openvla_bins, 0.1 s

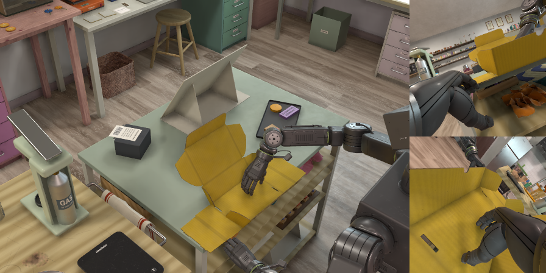R 190 189 1706, -4 75 67, -61 51 -61, 60, tips 13 3 105, 17 75 105, 3 76 105, -10 76 102, -23 78 91. L 116 378 1528, -14 13 98, 62 78 -1, 60, tips 13 -3 104, 18 -76 105, 3 -76 105, -10 -76 102, -23 -76 91. Base. Camera 2027, 1 -78 -62

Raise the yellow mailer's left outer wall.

128 128 128 128 128 128 181 128 128 128 128 128 128 128 128 128 128 128 128 128 128 128 124 128 134 131 129 127 190 128 128 128 128 128 128 128 128 128 128 128 128 128 128 128 128 128 128
